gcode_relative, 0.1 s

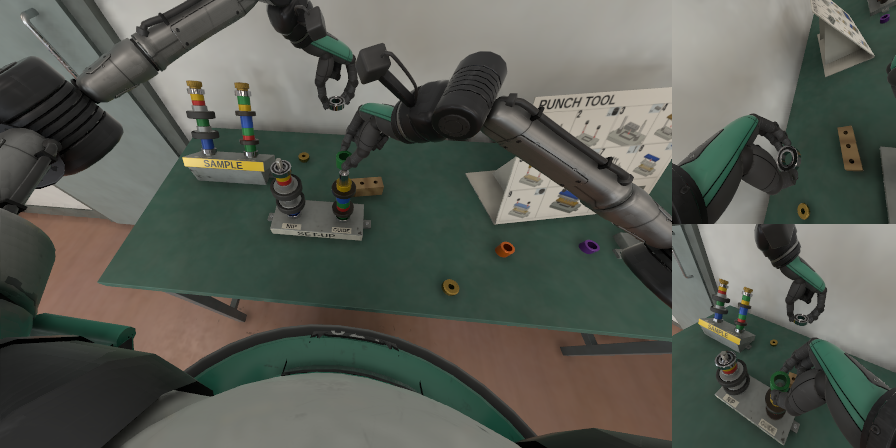R 425 39 234, -11 49 -87, 98 22 0, 14, tips 16 26 124, 15 66 126, 6 45 63, -10 43 56, -22 41 51. L 599 80 242, 0 0 -100, -64 77 0, 34, tips 15 -21 124, 24 -69 125, 6 -70 126, -10 -43 56, -22 -42 51. Base. Head 8 55. Camera 99 11 526, 52 8 -85, 14 -99 -1

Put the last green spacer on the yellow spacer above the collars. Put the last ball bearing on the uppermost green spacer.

T1 G91 G1 X0.2 Y0.7 Z-5.6 A0.0 B0.0 C0.0 S0.0
T2 G91 G1 X0.0 Y0.0 Z0.0 A0.0 B0.0 C0.0 S19.2
